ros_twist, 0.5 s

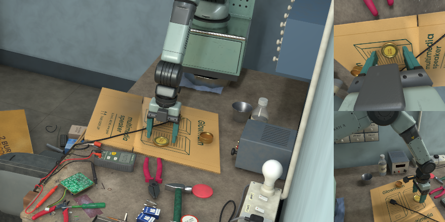R 545 -74 37, 0 0 -100, 0 -100 0, 72. Camera 2034 167 1006, -85 -13 -50, -21 97 10

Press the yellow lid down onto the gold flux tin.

twist: {linear: {x: -0.002, y: -0.001, z: -0.025}, angular: {x: 0.00, y: 0.00, z: 0.00}}
gripper: {position: 0.072}
